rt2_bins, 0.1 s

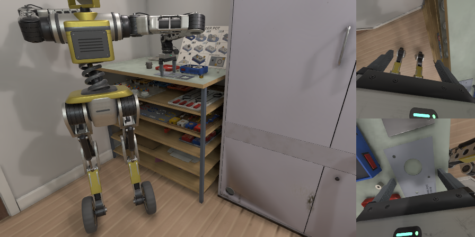R 171 -420 863, 0 0 -100, -54 84 0, 110. L 403 -1 1003, 0 0 -100, 0 -100 0, 110. Base. Camera -1120 -3 1156, 86 -31 -41, -35 -93 -3

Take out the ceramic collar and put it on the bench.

0 128 128 138 128 128 128 1 128 128 128 128 128 128 0 128 128 128
